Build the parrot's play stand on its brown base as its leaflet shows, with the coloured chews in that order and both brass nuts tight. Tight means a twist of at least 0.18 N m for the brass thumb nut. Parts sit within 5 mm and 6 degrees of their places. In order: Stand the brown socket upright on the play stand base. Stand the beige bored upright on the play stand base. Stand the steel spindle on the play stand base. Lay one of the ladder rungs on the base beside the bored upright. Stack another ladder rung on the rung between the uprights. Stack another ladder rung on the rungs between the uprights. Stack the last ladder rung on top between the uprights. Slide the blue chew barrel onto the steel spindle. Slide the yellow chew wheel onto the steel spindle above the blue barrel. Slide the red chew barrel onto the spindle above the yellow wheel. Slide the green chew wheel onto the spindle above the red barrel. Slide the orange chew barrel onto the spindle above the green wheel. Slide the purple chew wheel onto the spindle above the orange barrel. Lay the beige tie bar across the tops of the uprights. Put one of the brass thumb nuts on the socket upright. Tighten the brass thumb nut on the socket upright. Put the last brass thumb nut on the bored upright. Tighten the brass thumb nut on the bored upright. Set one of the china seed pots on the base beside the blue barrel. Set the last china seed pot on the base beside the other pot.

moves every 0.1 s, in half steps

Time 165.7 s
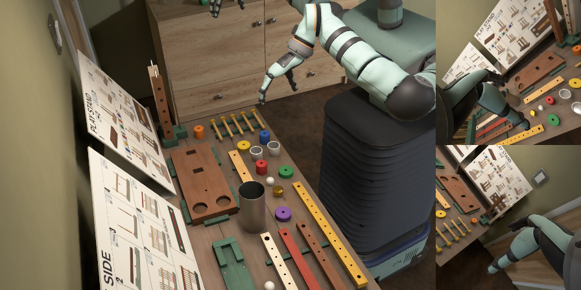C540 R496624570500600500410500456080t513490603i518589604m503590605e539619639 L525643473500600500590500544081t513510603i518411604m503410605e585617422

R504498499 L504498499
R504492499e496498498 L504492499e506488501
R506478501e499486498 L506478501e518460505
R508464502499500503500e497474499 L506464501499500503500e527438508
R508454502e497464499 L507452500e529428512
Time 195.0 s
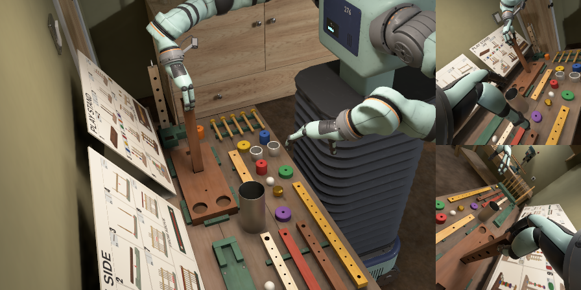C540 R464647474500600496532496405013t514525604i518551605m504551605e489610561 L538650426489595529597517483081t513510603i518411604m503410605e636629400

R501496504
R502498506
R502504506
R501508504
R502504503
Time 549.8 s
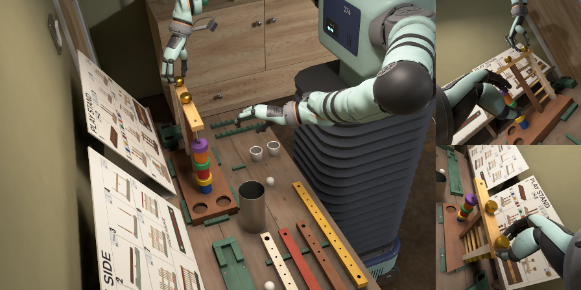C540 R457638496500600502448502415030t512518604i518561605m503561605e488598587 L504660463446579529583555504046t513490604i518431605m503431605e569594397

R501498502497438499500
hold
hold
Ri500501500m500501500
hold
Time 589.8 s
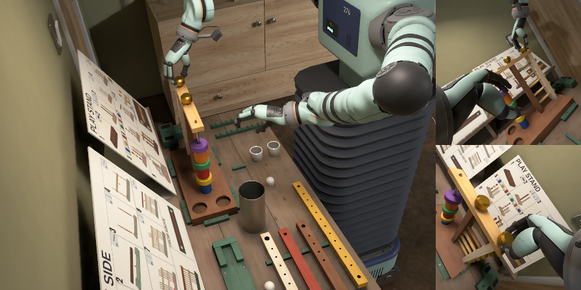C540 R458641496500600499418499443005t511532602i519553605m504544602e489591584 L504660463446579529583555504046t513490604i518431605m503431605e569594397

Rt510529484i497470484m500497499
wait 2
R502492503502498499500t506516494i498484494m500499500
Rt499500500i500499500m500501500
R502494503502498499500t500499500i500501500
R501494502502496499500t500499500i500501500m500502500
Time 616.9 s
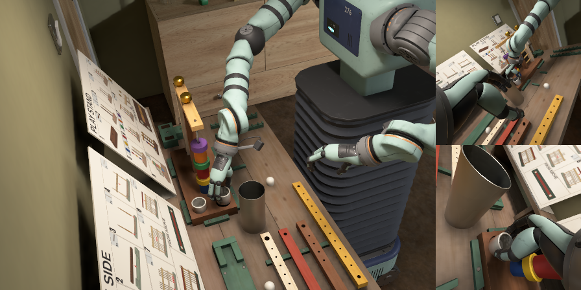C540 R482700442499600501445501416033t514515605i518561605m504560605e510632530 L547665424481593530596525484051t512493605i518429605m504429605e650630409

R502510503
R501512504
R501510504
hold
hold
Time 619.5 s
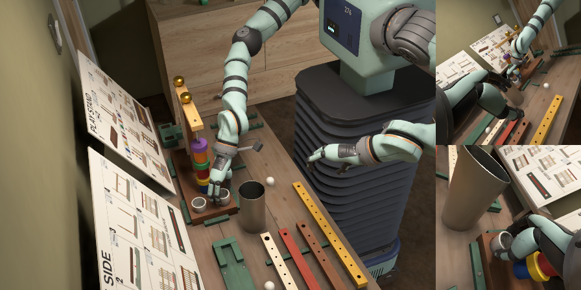C540 R482702442499599490445491417033t514515605i518561605m504560605e508635534 L547665424481593530596525484051t512493605i518429605m504429605e650630409

hold
hold
R501502502
R501506502
R504508502
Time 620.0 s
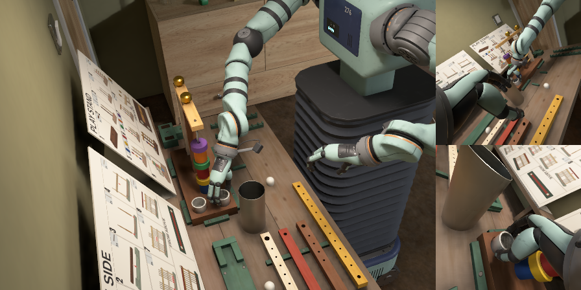C540 R482703442499599490445491417033t513515604i518561605m503560605e509635534 L547665424481593530596525484051t512493605i518429605m504429605e650630409

R504506502
R501502502
hold
hold
Rt501509499i499494499m500498500
R502498503t500503500i500498500m500499500
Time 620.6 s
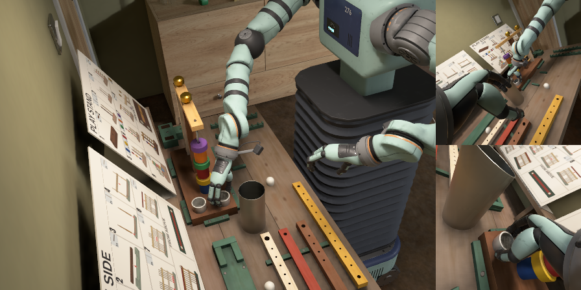C540 R482704442499599490445491417033t513515604i518561605m503560605e510636533 L547665424481593530596525484051t512493605i518429605m504429605e650630409

Rt500499500i500501500m500501500
R501496502t500499500i500501500
Rt500498500i500502500m500502500
Rt500498500i500502500m500503500
R502496503t500494500i500506500m500507500
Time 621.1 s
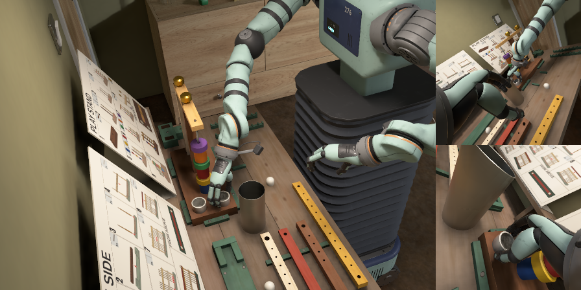C540 R482704441499599490445491417038t513513604i518563606m503563605e510636533 L547665424481593530596525484051t512493605i518429605m504429605e650630409

R502490503t500491500i500508500m500509500
R501474504t500494500
R501458504t500499500
R506450508499500498500m500501500
R511450517498500497500
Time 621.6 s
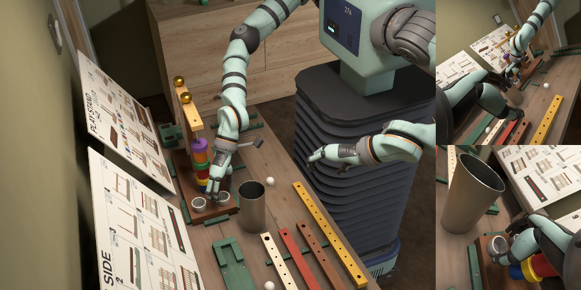C540 R482697442499599489445491417052t513506604i518571606m503571605e506633536 L547665424481593530596525484051t512493605i518429605m504429605e650630409

R520458533496502493500e464480543
R529466550495502489500
R540466567493504486500
R548464579490504482500
R553464585489504481500
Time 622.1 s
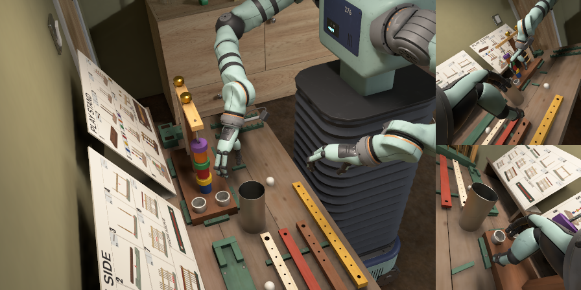C540 R491687456509598483442491419051t513507604i518571606m503571605e495630555 L547665424481593530595525484051t512493605i518429605m504429605e650630409

R552464588491504480500
R544464591492504481500
R533468596493504483500e489490599
R519472600493504483500e494482603
R507476604494502484500
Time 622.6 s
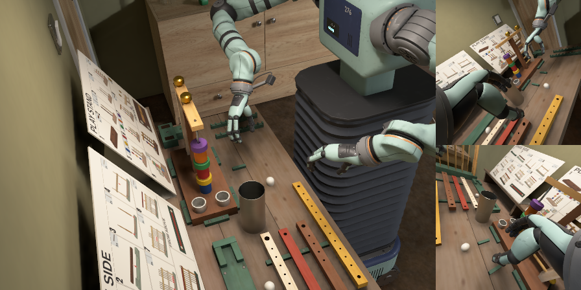C540 R501678481522594474437494423051t513507604i518571606m503571605e491630583 L547665424481593530595525484051t512493605i518429605m504429605e650630409

R497478606494502487500
R491478605495502489500
R488480604497502488500
R488482604497502488500
R488482604495502489500
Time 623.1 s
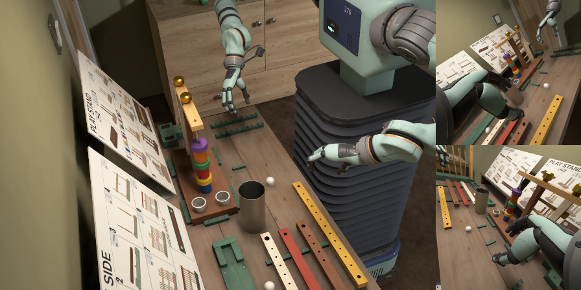C540 R499672508531590468434496425051t513507604i518571606m503571605e497620613 L547665424481593530596525484051t512493605i518429605m504429605e650630409

R488480604495502489500
R489480606495500489500
R489482606495500489500
R487482603495502489500
R487480595495504489500
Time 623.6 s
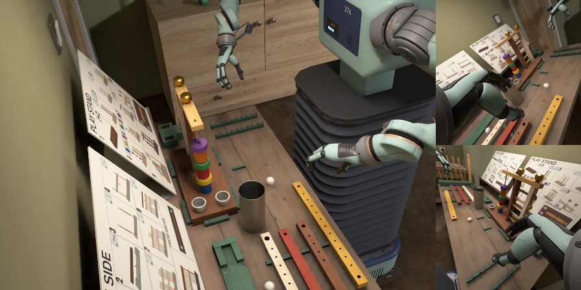C540 R496668534538585464433499426051t513507604i518571606m503571605e513602634 L547665424481593530596525484051t512493605i518429605m504429605e650630409

R488482578496504491500
R491486559
R496492534498500497500
hold
hold
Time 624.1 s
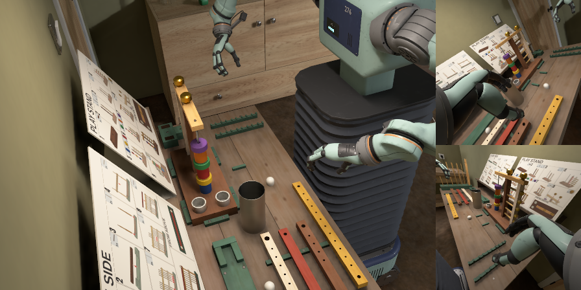C540 R494665550542582460431500427051t513507604i518571606m503571605e522597641 L547665424481593530596525484051t512493605i518429605m504429605e650630409

hold
hold
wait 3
R502498499
hold
hold
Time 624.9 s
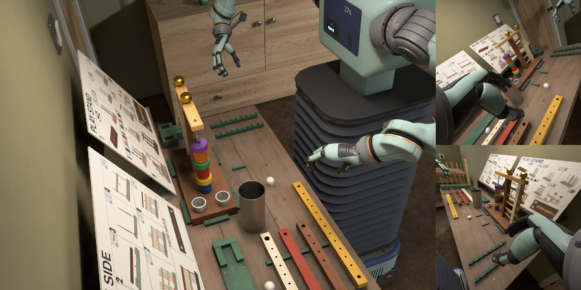C540 R494665549542582461431500427051t513507604i518571606m503571605e522598641 L547665424481593530596525484051t512493605i518429605m504429605e650630409

hold
hold
hold
hold
hold
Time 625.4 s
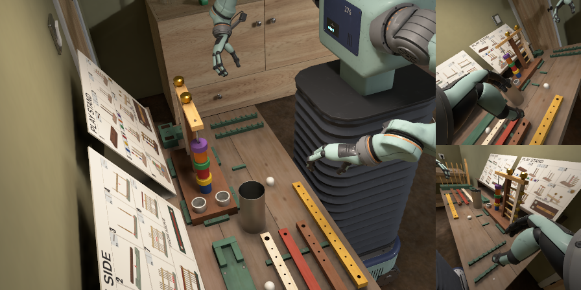C540 R494665549542582461431500427051t513507604i518571606m503571605e522598641 L547665424481593530596525484051t512493605i518429605m504429605e650630409

hold
hold
hold
hold
hold
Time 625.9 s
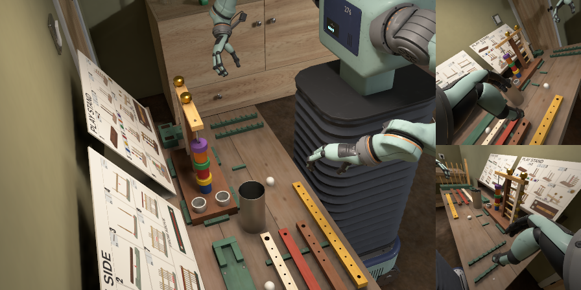C540 R494665549542582461431500427051t513507604i518571606m503571605e522598641 L547665424481593530596525484051t512493605i518429605m504429605e650630409

done
